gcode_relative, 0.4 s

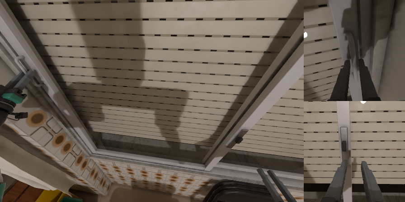R 489 -417 1375, 100 2 -4, 2 -99 -10, 30. L 607 579 1681, 93 21 31, -22 98 0, 18. Base. Head 8 38. Camera 286 12 1848, 78 11 -61, 14 -99 0

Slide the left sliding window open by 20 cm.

T1 G91 G1 X-69.4 Y-39.5 Z-40.1 A5.6 B-0.5 C-0.2 S42.2
T2 G91 G1 X0.0 Y-13.6 Z-0.2 A0.0 B0.0 C0.0 S0.0
M100 (base) 0.1 0.3 0.0
